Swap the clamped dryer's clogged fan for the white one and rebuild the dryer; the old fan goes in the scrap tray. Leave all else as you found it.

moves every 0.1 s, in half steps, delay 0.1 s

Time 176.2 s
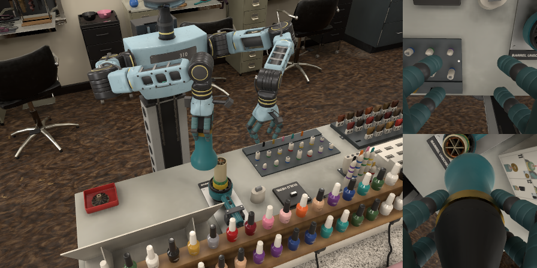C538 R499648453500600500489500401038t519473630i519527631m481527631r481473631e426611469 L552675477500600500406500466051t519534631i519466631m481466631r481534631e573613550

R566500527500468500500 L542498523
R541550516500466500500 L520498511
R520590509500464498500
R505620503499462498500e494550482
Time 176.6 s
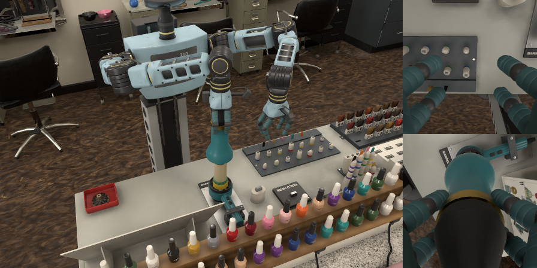C538 R509653456499600500509501400038t519473630i519527631m481527631r481473631e435614471 L558675480500600500406500466051t519534631i519466631m481466631r481534631e575614554

R498626501499464498500
R495620503500468498500
R497602503500472498500
R497576503500480500500
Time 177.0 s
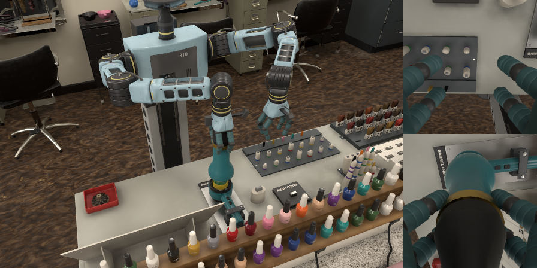C538 R509674456500600500528500404038t519473630i519527631m481527631r481473631e433622468 L558675479500600500406500466051t519534631i519466631m481466631r481534631e575614554

R498550501500486500500
hold
R498508501
hold
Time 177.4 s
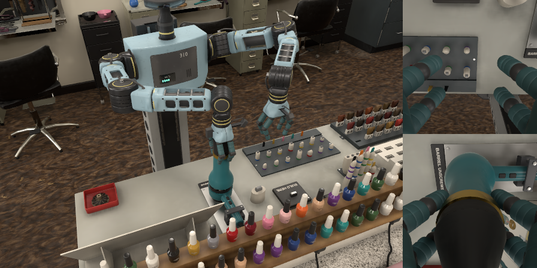C538 R509680456500600500534501406038t519473630i519527631m481527631r481473631e433625468 L558675479500600500406500466051t519534631i519466631m481466631r481534631e575614554

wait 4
R494498500 L496498501
L494498500
R494498500
hold
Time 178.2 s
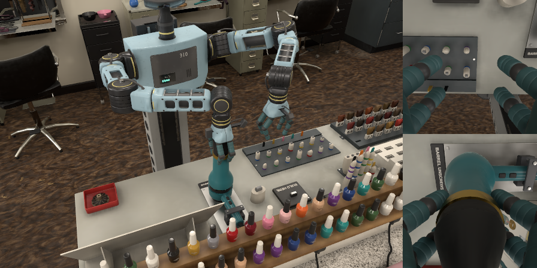C538 R509681456500600500534500406038t519473630i519527631m481527631r481473631e433625468 L558675479500600500406500466051t519534631i519466631m481466631r481534631e575614554

hold
hold
R498504501t500516496i501474491m501474491r501525491
R498510501t500526490i500461481m500461481r500539481
R498514501t500528488i500457477m500458477r500542477
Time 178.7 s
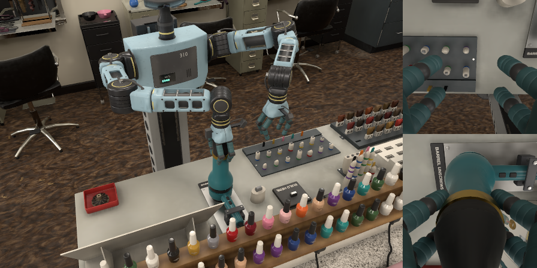C538 R509681456500600500534500406037t519474630i519527631m481527631r481474631e433626468 L557675479500600500406500466051t519534631i519466631m481466631r481534631e575614554

R498514501m500458477
R498514501i500457476
R498512501
L498498501
